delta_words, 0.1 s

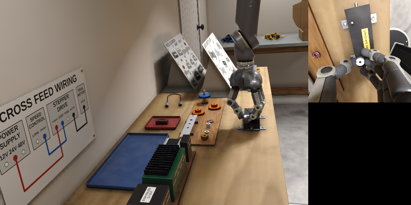R 296 463 1135, 0 100 0, 87 0 -49, 20, tips 0 -21 175, 30 12 176, 0 22 178, -30 12 176. Base. Camera 520, -4 32 95, 99 11 0

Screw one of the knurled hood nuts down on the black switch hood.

R right 1 near 1 cw 27 close 15t500509497i500500500m500490497r500501500 B500500500
